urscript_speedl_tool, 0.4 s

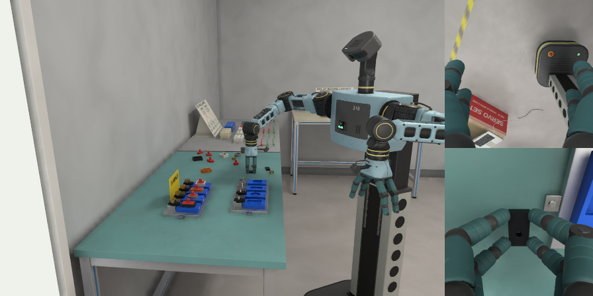R 134 564 1707, -1 100 0, -9 0 -100, 18, tips 19 -17 130, 19 17 130, -19 17 130, -19 -17 130. L 437 422 955, -1 100 0, -37 -1 93, 112, tips 19 66 131, 19 -66 131, -19 -66 131, -19 66 131. Base. Camera 621, -1 25 97, 100 3 0

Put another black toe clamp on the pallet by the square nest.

speedl(in_tool([-0.014, -0.006, 0.009, -0.01, 0.01, 0.00]), a=5) # right
rq_move(247) # right
set_thumb([0.000, 0.000, 0.000]) # right
set_index([0.000, 0.000, 0.000]) # right
set_middle([0.000, 0.000, 0.000]) # right
set_ring([0.000, 0.000, 0.000]) # right
speedl(in_tool([0.011, 0.014, -0.001, 0.01, -0.01, 0.00]), a=5) # left
rq_move(0) # left
set_thumb([0.000, 0.000, 0.000]) # left
set_index([0.000, 0.000, 0.000]) # left
set_middle([0.000, 0.000, 0.000]) # left
set_ring([0.000, 0.000, 0.000]) # left
set_base([-0.007, 0.011, 0.001])
